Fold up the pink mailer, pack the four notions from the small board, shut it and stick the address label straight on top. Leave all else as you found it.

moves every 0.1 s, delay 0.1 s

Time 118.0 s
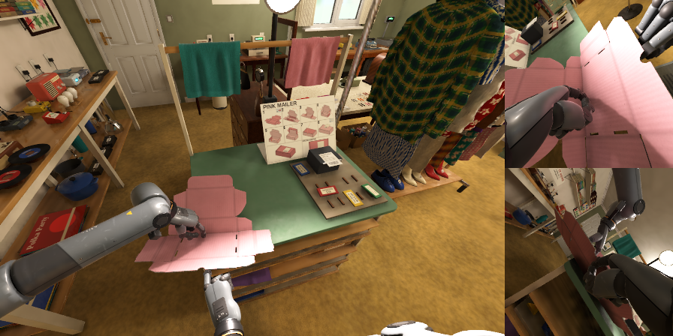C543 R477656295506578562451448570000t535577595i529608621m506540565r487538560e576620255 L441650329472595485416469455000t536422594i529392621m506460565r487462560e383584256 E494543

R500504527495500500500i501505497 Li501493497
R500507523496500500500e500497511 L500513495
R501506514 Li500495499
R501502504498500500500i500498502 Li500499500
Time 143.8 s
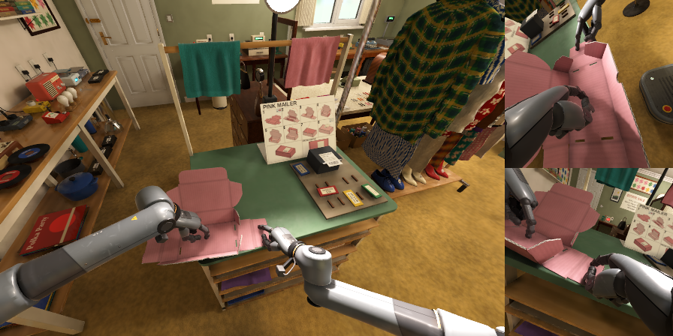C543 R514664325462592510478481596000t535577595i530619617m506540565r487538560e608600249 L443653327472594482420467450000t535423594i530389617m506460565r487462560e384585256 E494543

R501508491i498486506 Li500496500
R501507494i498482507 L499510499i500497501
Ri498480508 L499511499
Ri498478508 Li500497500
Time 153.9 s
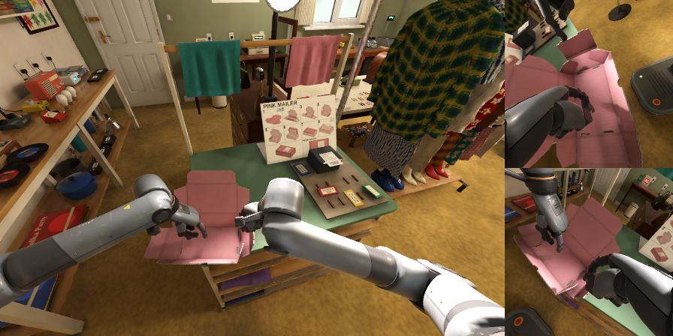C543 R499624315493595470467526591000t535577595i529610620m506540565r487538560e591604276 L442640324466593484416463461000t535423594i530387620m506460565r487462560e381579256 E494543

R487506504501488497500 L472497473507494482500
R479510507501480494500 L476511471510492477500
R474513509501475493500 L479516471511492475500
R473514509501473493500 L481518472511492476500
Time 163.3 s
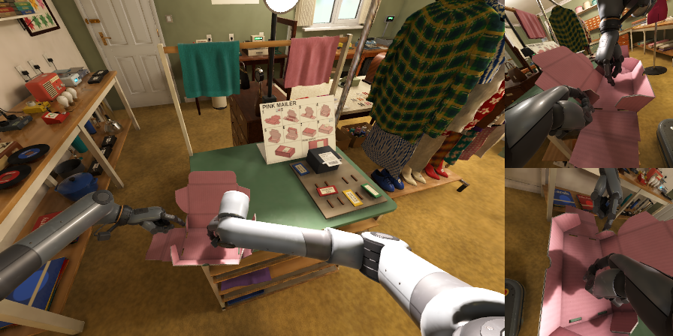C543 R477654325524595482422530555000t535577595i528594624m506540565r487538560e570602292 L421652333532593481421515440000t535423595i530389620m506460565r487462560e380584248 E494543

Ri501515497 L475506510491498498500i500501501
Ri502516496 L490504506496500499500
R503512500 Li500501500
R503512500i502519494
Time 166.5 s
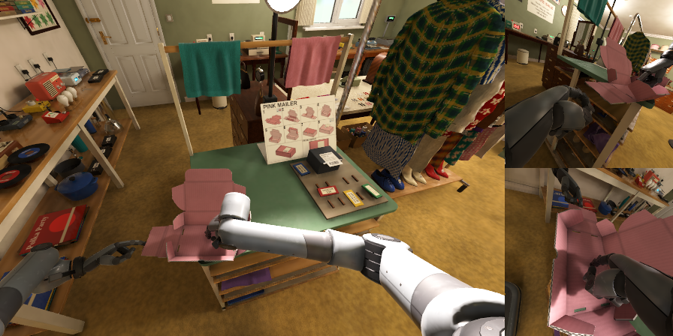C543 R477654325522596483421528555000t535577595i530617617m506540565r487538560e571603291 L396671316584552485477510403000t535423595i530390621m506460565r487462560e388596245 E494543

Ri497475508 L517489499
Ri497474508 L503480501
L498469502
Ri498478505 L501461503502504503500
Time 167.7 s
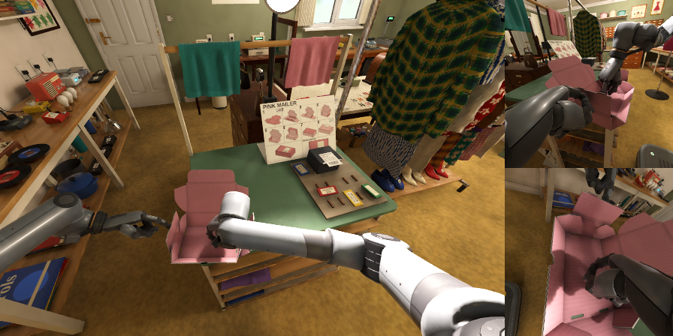C543 R477654325523596483421528555000t535577595i528600623m506540565r487538560e571603292 L421639322547583471432512427000t535423595i529391621m506460565r487462560e375575237 E494543

R507513498i499492502 L525507506507509515500
Ri499494501 L516511506508509515500
Ri500496501 L510514506508509515500
Ri500499500 L505513504505507512500
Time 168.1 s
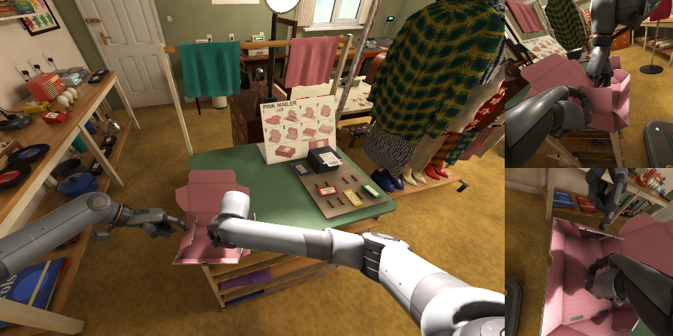C543 R477654325523596483421529555000t535577595i528597624m506540565r487538560e571602292 L430643324524594476421504438000t535423595i530389620m506460565r487462560e375573241 E494543

Ri500500501 L501508503502503506500i500501501e500497505
Ri500502500 L494497502i500501501
Ri500503500 L483484501
Ri500504499 L475479501i500503501
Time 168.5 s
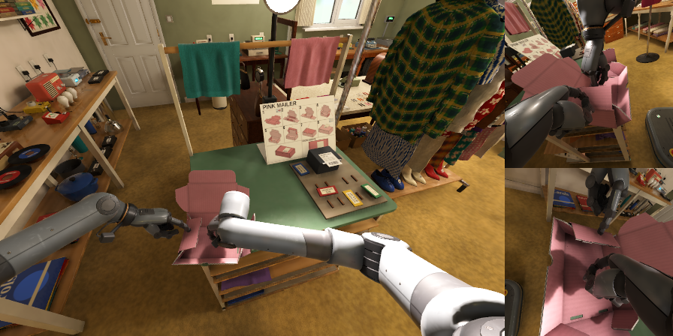C543 R477654325523596483421529555000t535577595i528598624m506540565r487538560e570602292 L429642325516597479418501442000t535423595i530388620m506460565r487462560e374572243 E494543

R505513498i501506499 L472485501i500503501
Ri501508498 L472492502i500502501
R504512499i501508498 L472494502
Ri501509497 L470495502
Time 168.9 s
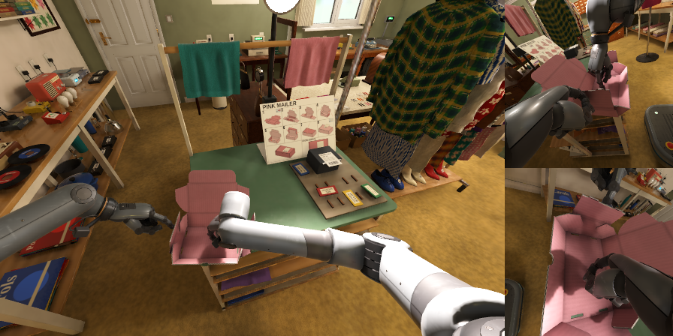C543 R477654325524596483422529555000t535577595i528600624m506540565r487538560e571602292 L418636324515597479418500442000t535423595i529391621m506460565r487462560e373566240 E494543

Ri501510497 L468496502i500499500
Ri501510497 L467497502i500499499
R502511500i501513496 L467497501
Ri501514495 L474498502
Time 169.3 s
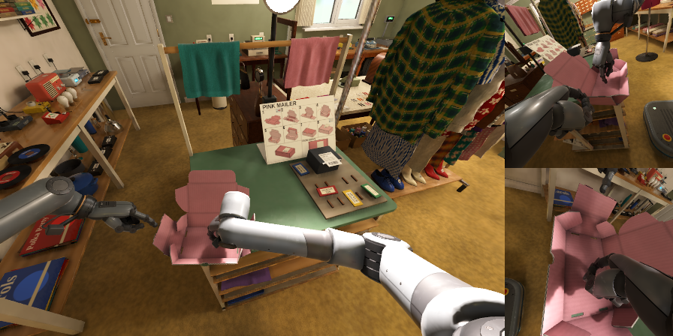C543 R477654324524595482422530554000t535577595i529601623m506540565r487538560e571602292 L404634324515597479418500442000t535423595i529391621m506460565r487462560e372564239 E494543

L487500502
Ri502515495
Ri502517493
Ri502518493
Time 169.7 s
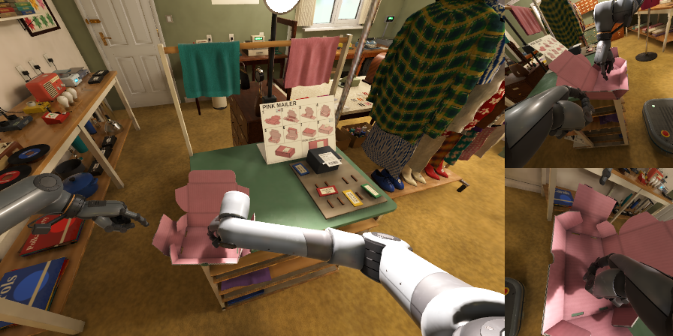C543 R478654324525595482422530554000t535577595i529602623m506540565r487538560e570602292 L399633324515596479418500442000t535423595i529390620m506460565r487462560e372564239 E494543

hold
R500505501i502518493
R500495500i502516493
R499484501
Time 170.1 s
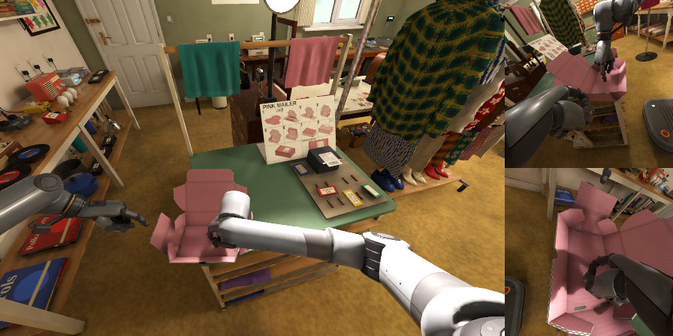C543 R478654324526595481422532554000t535577595i530618617m506540565r487538560e571602292 L400633324515596478418500442000t535423595i529390620m506460565r487462560e372564238 E494543

R499474501i500499501
R505462497i499491505 L510486500499493502500
R513449493i499489505 L525464502498483504500e495460488
R522448491500503502500 L536450503497477506500
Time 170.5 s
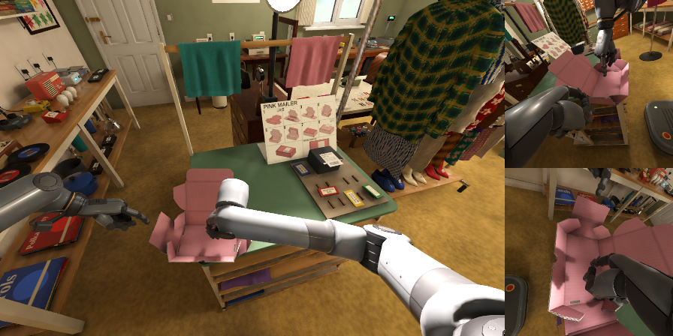C543 R480640323528594480423534554000t535577595i530618618m506540565r487538560e571600294 L403629324515596478423498436000t535423595i529390620m506460565r487462560e372562237 E494543

R529457492500507506500i500497501 L540448503496475506500
R534472494501513510500i500497501 L540451505496475505500
R538487496501518515500 L538456510496475505500
R540495496501521518500 L536470520497479504500
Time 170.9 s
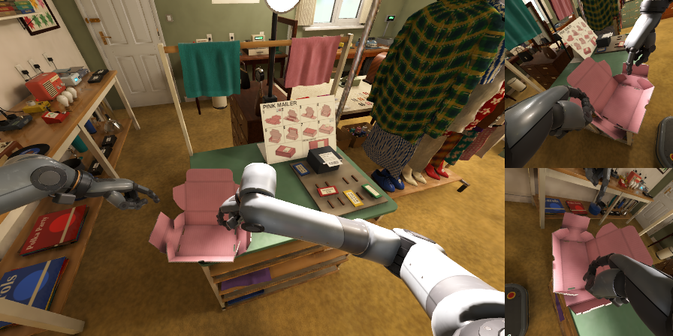C543 R491624320513597479428524565000t535577595i530611620m506540565r487538560e582598290 L419607326514597479452488413000t535423595i530390620m506460565r487462560e372540233 E494543

R541498496502522519500 L537485534498485502500
R538502500502522519500 L538497546498488502500
R535507505502522519500 L539504552498490502500
R532512510502523519500 L539507553499490503500
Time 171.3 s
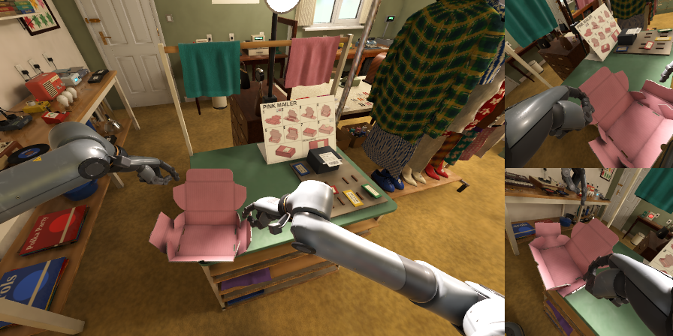C543 R507623320479596483449504586000t535577595i530610621m506540565r487538560e603601265 L435601342515597478473483405000t535423595i530390620m506460565r487462560e373555249 E494543

R529517513502523519500 L539508552499490503500
R526520515502522519500 L539507551499490503500
R524521516502522519500 L538508551500490503500
R521519514502519516500 L536508550500490502500
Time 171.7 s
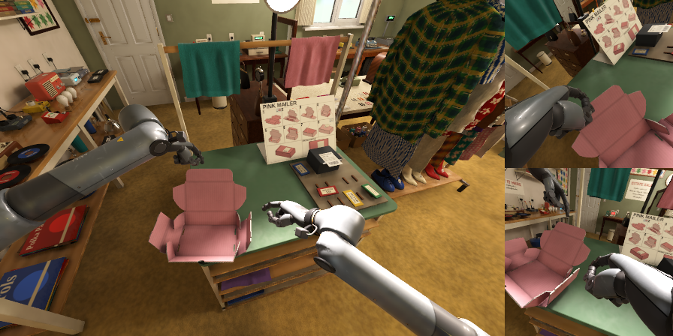C543 R517630326449586497480491598000t535577595i530610621m506540565r487538560e606603238 L452603365514597478488480403000t535423595i530390620m506460565r487462560e387567275 E494543

R515514509502513511500 L534508547499491502500
R508508505501508506500 L525506534500494502500
L511503515500497501500
L500502502
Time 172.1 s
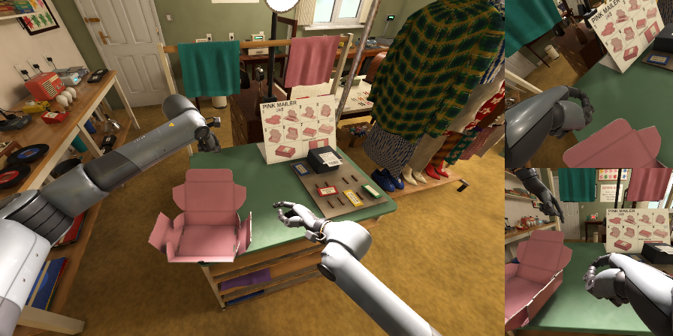C543 R522635330438578508499488599000t535577595i530610621m506540565r487538560e599607224 L464606381514597479500478402000t535423595i530390620m506460565r487462560e405568292 E494543

hold
L498501499501500500500
hold
R501500500
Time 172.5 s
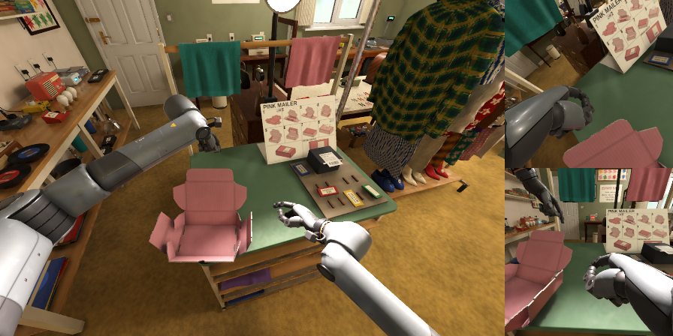C543 R523635330438578509499488599000t535577595i530610621m506540565r487538560e599607224 L464606381514597479500479402000t535423595i530390620m506460565r487462560e406568293 E494543

R501499499
hold
hold
hold
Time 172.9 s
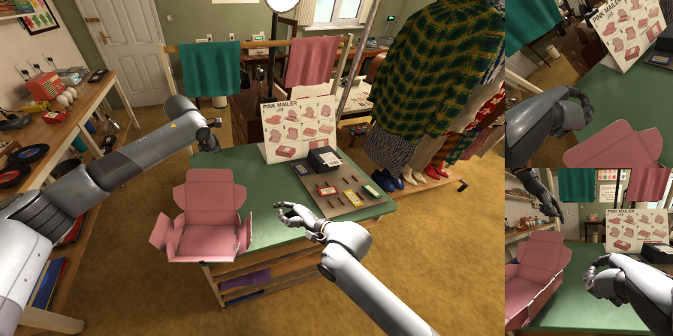C543 R523634330438578509499488599000t535577595i530610621m506540565r487538560e599607224 L464606381514597479500479402000t535423595i530390620m506460565r487462560e406568293 E494543

hold
hold
Lt500508509i500500501m500501505r500501501
L500500500t496533526i500502502m500498525r501505514
Lt490561530i499506503m500469553r500487548
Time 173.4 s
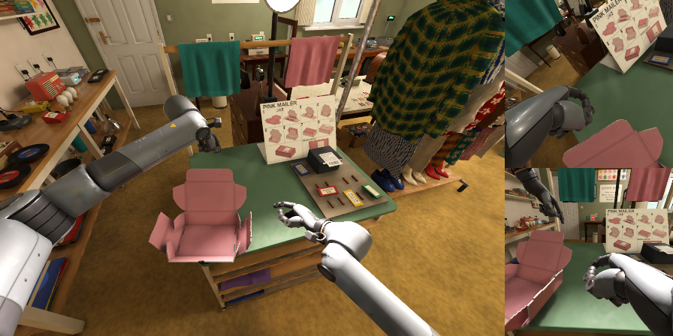C543 R523634330438578509499488599000t535577595i530610621m506540565r487538560e599607224 L464606381514597479500479402000t535426599i530390621m506461568r487463560e406568293 E494543

Lt486576519i500504502m500446552r497455560
Lt485558505m500437533r495430545
Lt490536496i500500501r496447517
Lm500480500
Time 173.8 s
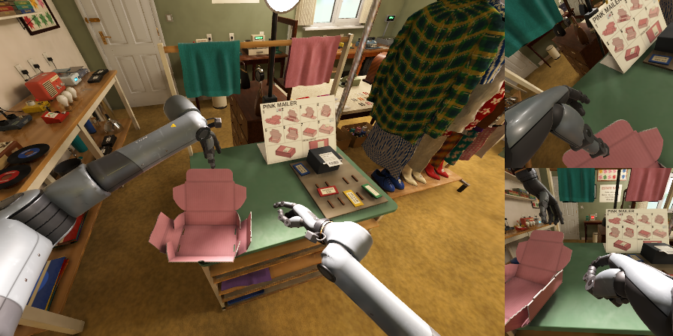C543 R523634330438578509499488599000t535577595i530610621m506540565r487538560e599607224 L464606381514597479500479402086t520502625i529394623m506405625r484414624e406568293 E494543

Lt498507498m500493499r499487497
Lt499503499
Rt500500501
Rt499489512i500499501m500500501
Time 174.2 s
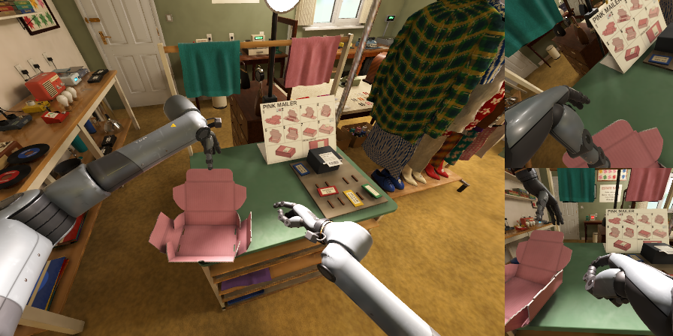C543 R523634330438578509499488599000t535577595i530610621m506540565r487538560e599607224 L464606381514597479500479402096t517512622i529394624m506394624r482394621e406568293 E494543

Rt495465526i500497502m500501504r500500502
Rt489429529i500496503m500502507r500501504
Rt486430518m500501506r500502506
Rt486442502i500497501m500503507r500502505
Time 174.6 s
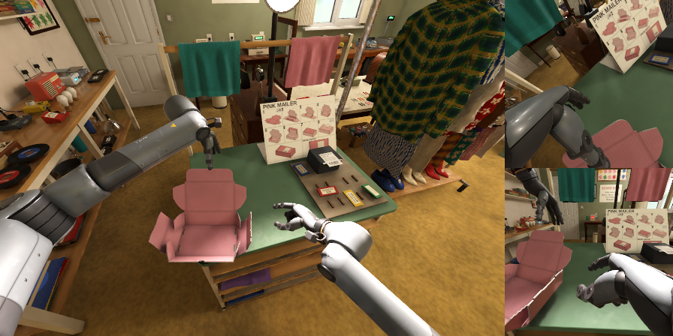C543 R523634330438578509499488599027t529531625i529608623m506541570r487538562e599607224 L464606381514597479500479402096t517513622i529394624m506393624r482393621e406568293 E494543

Rt491469495i500498501m500502504
hold
hold
hold
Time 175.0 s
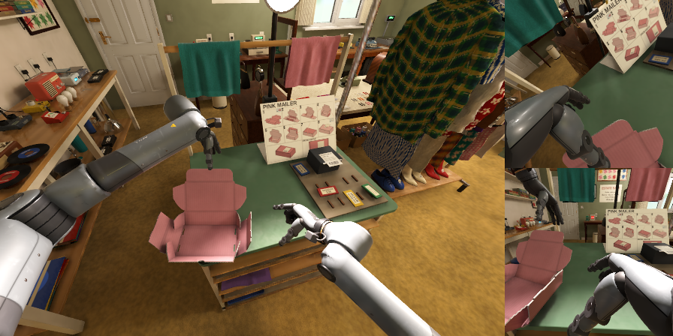C543 R523634330438578509499488599070t518488622i529606624m506543575r487540566e599607224 L464606381514597479500479402096t517513622i529394624m506393624r482393621e406568293 E494543

hold
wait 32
Rt499511502i499497501 L495513500t500489502i499507501m500505500r500504500e496501497
Rt499516502i499491501 L491523501t500488502i499508501m500506500r500505500
Rt500517501i499489501 L492518501i499507500m500506500r500505500
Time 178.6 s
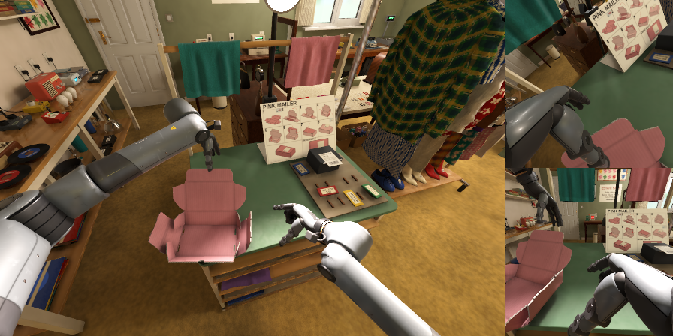C543 R523634330438578509499488599065t517492623i529604624m506544575r487540566e599607224 L463610381514597479500479402094t517508623i529399625m506396624r482396621e405568293 E494543

Rt500512500i499488500 Lt500494500i500505500m500506500r500505500
Rt500505500i499489500 Lt500495500i499506500m500506500r500505500
R501500499t500507500i500495500 L501500499t500495500i499506500m500506500r500505500
Rt500501500i500495500 Lt500493500i499506500m500506500r500505500
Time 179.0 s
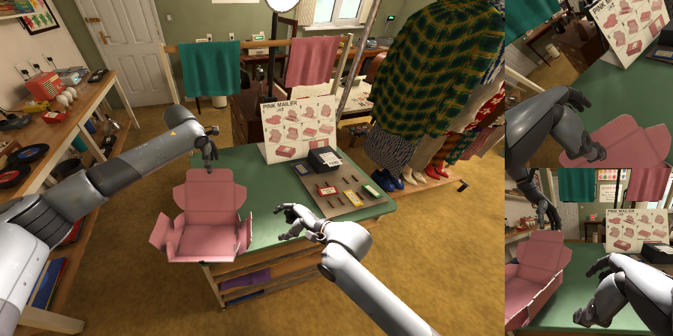C543 R523634329438578509499488599043t517506624i527588625m506544575r487540566e599607224 L462612382514597479500479402077t517498624i528407625m506404624r483402621e405570292 E494543

Lt500494500i499506500m500506500r500505500
Lt500494500i499506500m500505500r501506500
L500501499t500495500i499506500m500505500r501506500
L500508493i499506500m500505500r500505500
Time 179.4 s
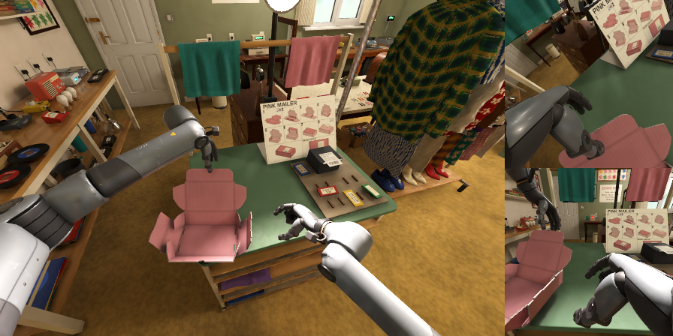C543 R523634329438578509499488599040t517508623i527585625m506544575r487540566e599607224 L462613381514597479500479402062t517491624i527414625m506410624r483409621e405570291 E494543

L500517486t500496500i499505500m500505500r500505500
L500522482i499505500m500505500r500505500
L500522482500500499500t499497500i500505500m500505500r500505500
L500521483t499497500i500505500m500505500r500505500
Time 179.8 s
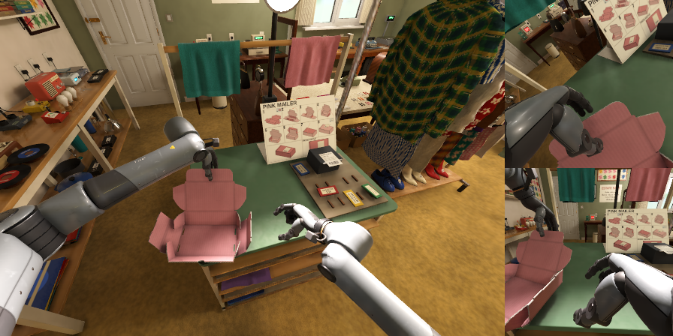C543 R523634329438578509499488599040t517508623i527585625m506544575r487540566e599607224 L462620376514597480500479402052t517487624i527421625m506416624r484415621e402573288 E494543

L501520484t500497500i500505500m500505500r500505500
L501515488t500497500i500505500m500505500r500505500
L500509493t500496500i500505500m500505500r500505500
L500504497t500496500i500505500m500505500r500505500
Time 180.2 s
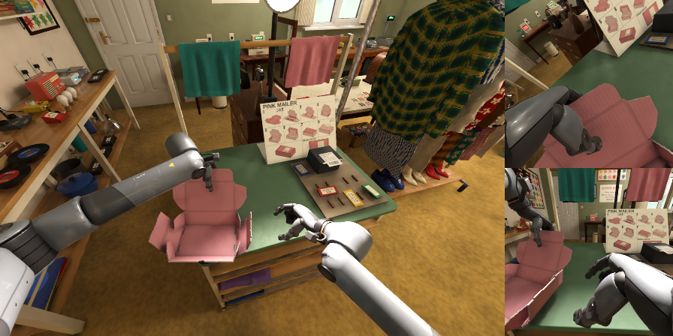C543 R523634329438578509499488599040t517508623i527585625m506544575r487540566e599607224 L462627370514597480500479402043t517484624i526427625m506422624r485421621e399578284 E494543

Lt500496500i500505500m500505500r500505500
Lt500496500i500505500m500505500r500505500
Lt500496500i500505500m500504500r500505500
Lt500496500i500505500m500504500r500505500
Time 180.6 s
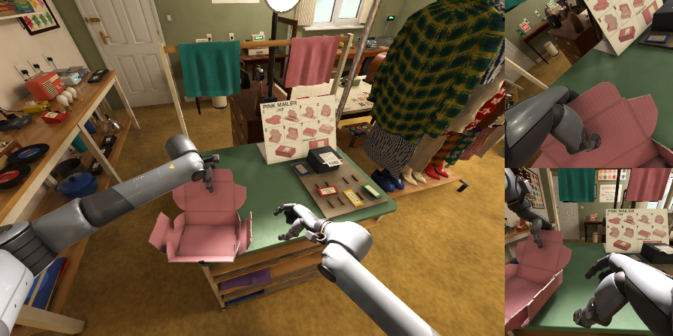C543 R523634329438578509499488599040t517508623i527585625m506544575r487540566e599607224 L462628369514597479500479402032t517479624i525433625m506429624r485427621e399578283 E494543

Lt500496500i500505500m500504500r500505500
Lt500496500i500505500m500504500r500505500
Lt500495500i500505500m500504500r500505500
Lt500495500i500505500m500504500r500505500
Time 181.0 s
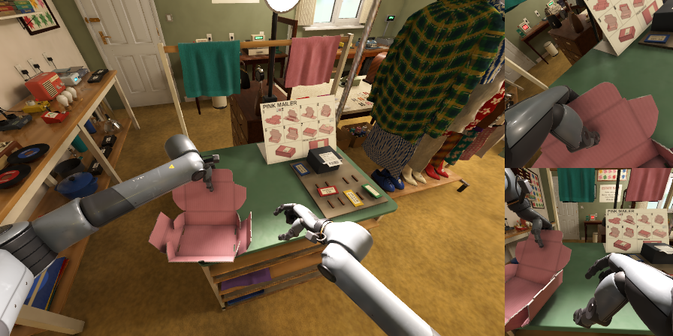C543 R523634329438578509499488599040t517508623i527585625m506544575r487540566e599607224 L462628369514597479500479402022t517475624i525439625m506433624r486433621e399578283 E494543

Lt500495500i500505500m500504500r500505500
Lt500495500i500505500m500505500r500505500
Lt500499500i500502500m500505500r500505500
Li500499500m500505500r500505500
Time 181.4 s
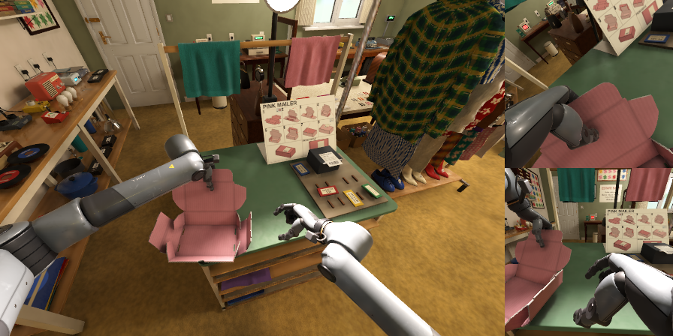C543 R523634329438578509499488599040t517508623i527585625m506544575r487540566e599607224 L462628369514597479500479402012t517470624i524444625m506439624r486439621e399578283 E494543

Lt500501500m500505500r500505500
L500499499m500505500r500505500
L501498498m500505500r500505500
Lm500505500r500504500
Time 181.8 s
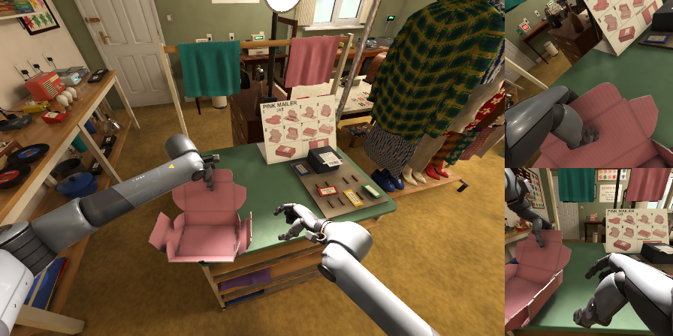C543 R523634329438578509499488599040t517508623i527585625m506544575r487540566e599607224 L462628369514597479500479402011t517471624i524443625m506445625r487445621e399578283 E494543

Lt501487497i499507498m500502499
Lt500496500i500502500m500501500
Lt500498500i500503500m500501500
Lt501488496i500505498m500503499r500503500
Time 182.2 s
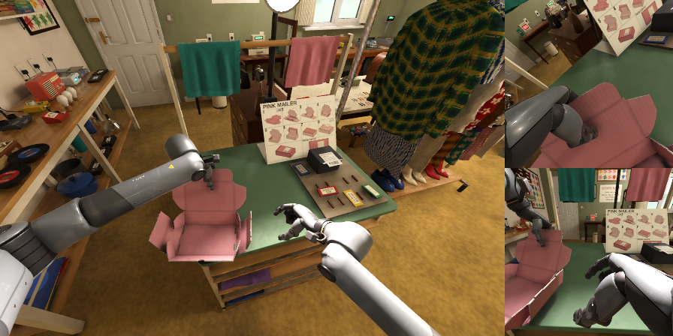C543 R523634329438578509499488599040t517508623i527585625m506544575r487540566e599607224 L462627369514597479500479402004t517467624i524446624m506448624r487448621e399578283 E494543

Lt503474489i499513494m500507496
Lt505466483i499517491m500509495
Lt505469485i499514493m500509495r500506497
Lt505469485i499515492m500510495r501507497
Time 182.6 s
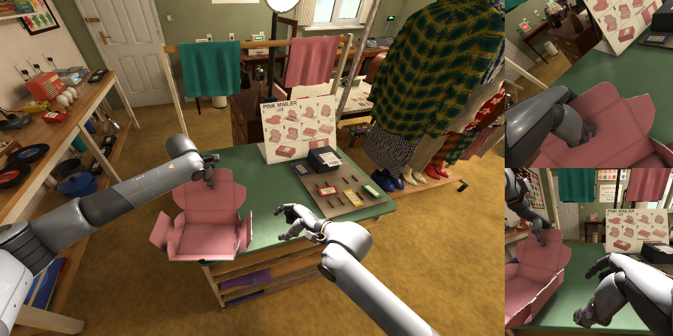C543 R523634329438578509499488599040t517508623i527585625m506544575r487540566e599607224 L462627369514597479500479402000t517463622i524449623m506449624r487449622e399578283 E494543

hold
R501500502 L502500501
R509500513 L510500512i499515493
R519500525500499500500 L520500525500499500500
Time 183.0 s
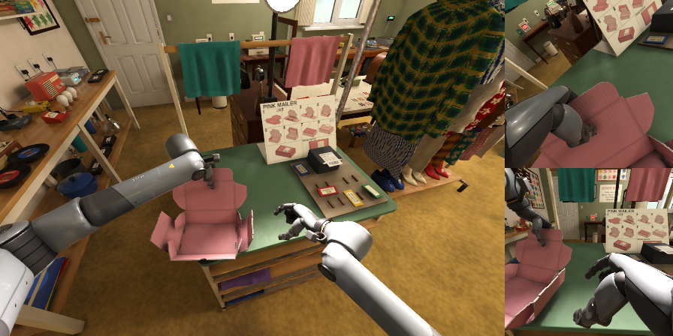C543 R523634330438578509499488599040t517508623i527585625m506544575r487540566e600607224 L463627370515597479500479402000t517463622i524449623m506450624r487451621e399578283 E494543

R525500533 L526500533500498501500
R527500535500499500500 L527501534501498501500
R526499533500499500500 L526500533
R524498531501499500500 L524499531
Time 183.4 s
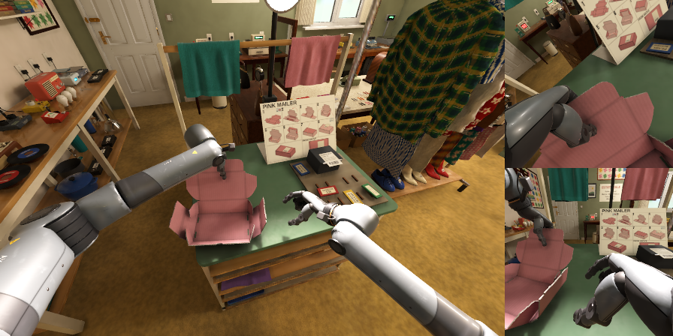C543 R534634344438578507497488599040t517508623i527585625m506544575r487540566e606603234 L473627383515596478502478403000t517463622i524449623m506450624r487451621e412577293 E494543

R521499528501499500500 L521498524503499501500r501507497
R517499522 L517497513505498501500
R495497495501500501500 L511494495508499500500e490502496
R472494468501500502500 L504491477510500500500
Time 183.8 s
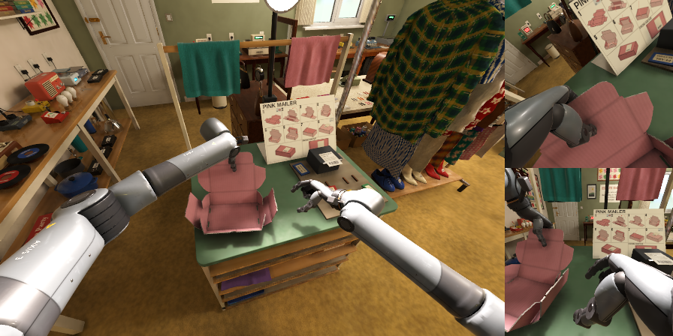C543 R542634354437578507496488599040t517508623i527585625m506544575r487540566e611597244 L482626391515597482503482402000t517463622i524449623m506450624r487451621e425575299 E494543

R469493464502500502500 L499489467511500501500
R480494476 L499489465511500500500
R492499490 L501491472509500500500
L503494480507500500500
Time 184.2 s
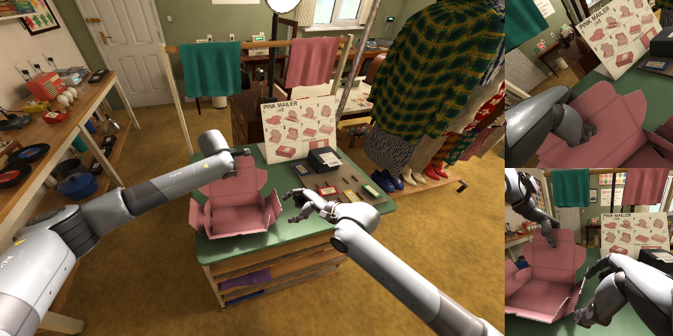C543 R532631343436576509496485599040t517508623i527585625m506544575r487540566e608602236 L483622380515599498503498400000t517463622i524448624m506451623r487453621e413579293 E494543

L502497488504500501500
hold
L499499498500500500500t504470486i499516492
L499500500
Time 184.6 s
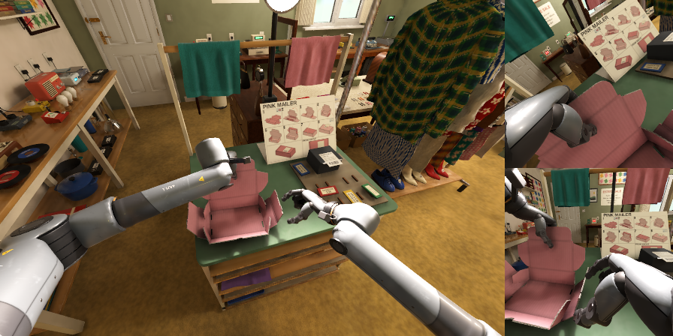C543 R531632342436576509496486599040t517508623i527585625m506544575r487540566e607602235 L483620375514599504503503400000t517463622i524448624m506451623r487453621e408581289 E494543

hold
L500502501
L500505500
L500506499
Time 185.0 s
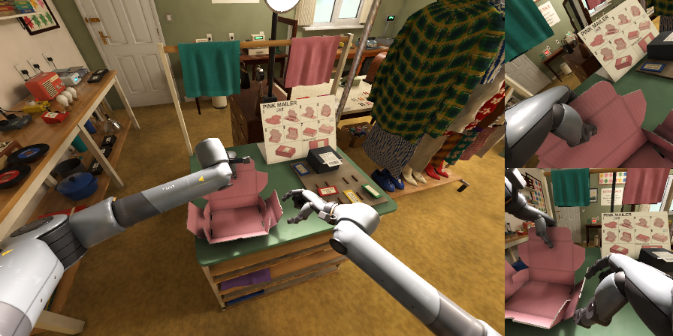C543 R531632342436576508496486599040t517508623i527585625m506544575r487540566e607602235 L483621375514599504503503400000t517463622i524448624m506451623r487453621e408581288 E494543

L500506499
hold
hold
R499522494497502501500
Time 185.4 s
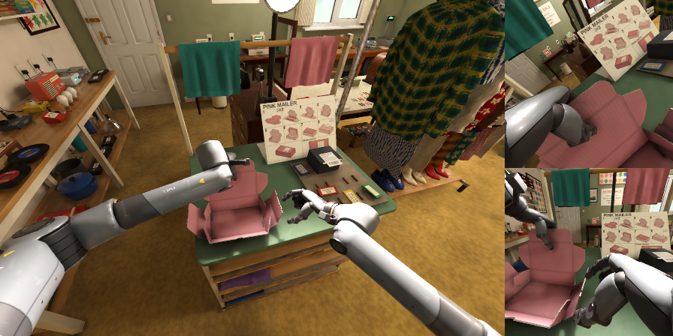C543 R531632342436576509496486599040t517508623i527585625m506544575r487540566e607602235 L483622375514599504503504400000t517463622i524448624m506451623r487453621e408582288 E494543

R498541489494504503500
R493540487496504504500
R488528489501502503500
R483514491506500503500
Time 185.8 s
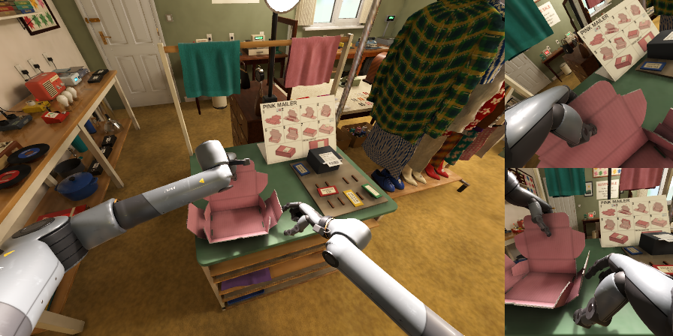C543 R529646338433574508501491600040t517508623i527585625m506544575r487540566e602606230 L483622375514599504503503400000t517463622i524448624m506451623r487453621e408582288 E494543

R478503493510498504500
R477498496512497503500
R477497500513498502500 Lt503471486m500509495
R479498504509498501500 L502503494502500501500
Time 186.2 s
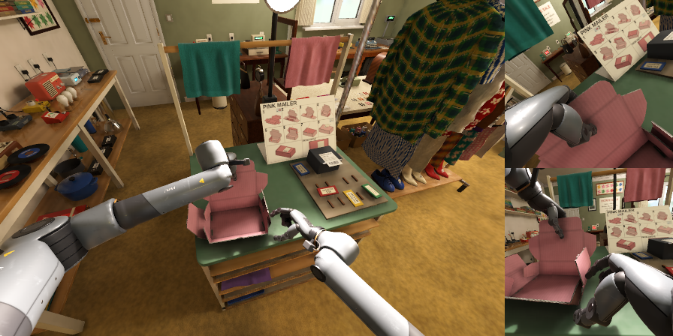C543 R520647336429569517499475597040t517508623i527585625m506544575r487540566e595611225 L483622375514599504503503400000t517463622i524448624m506451623r487453621e408582288 E494543

R483499508505497500500 L503502487504500501500
R486500512499496500500 L504502479506500501500
R489502515495496500500 L505502474507500502500
R490502517493495499500t500503500i500497500 L506503473507500502500
